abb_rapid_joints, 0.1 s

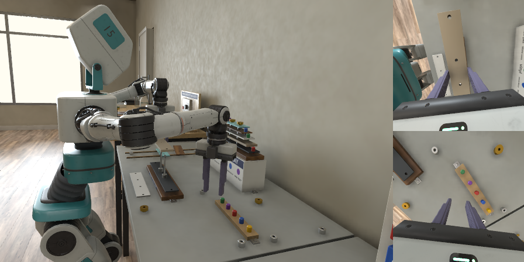R joints 120 76 -115 102 -82 93 -15, 415 -430 105, 0 0 -100, 64 -77 0, 45. L joints 109 16 -86 105 -70 95 -5, 355 11 180, 0 1 -100, 100 -9 0, 56. Torso joints 304. Base. Camera -3 -1174 477, 41 89 -20, 91 -41 4
T_ROB_R: MoveAbsJ [119.9,76.1,-114.8,102.1,-82.1,92.6,-15.3], vmax, fine, tool0;
T_ROB_R: g_MoveTo 44.6;
T_ROB_L: MoveAbsJ [109.2,16.2,-85.6,104.8,-69.8,94.8,-4.9], vmax, fine, tool0;
T_ROB_L: g_MoveTo 55.7;
Set_torso [303.6];
Set_base [0.0,0.0,0.0];

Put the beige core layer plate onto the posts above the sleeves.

T_ROB_R: MoveAbsJ [119.5,78.7,-115.6,95.4,-84.4,92.8,-24.4], vmax, fine, tool0;
T_ROB_L: MoveAbsJ [110.2,8.0,-85.6,98.3,-69.5,94.0,-3.4], vmax, fine, tool0;
T_ROB_L: g_MoveTo 45.6;
Set_torso [302.1];
Set_base [0.1,0.0,0.0];
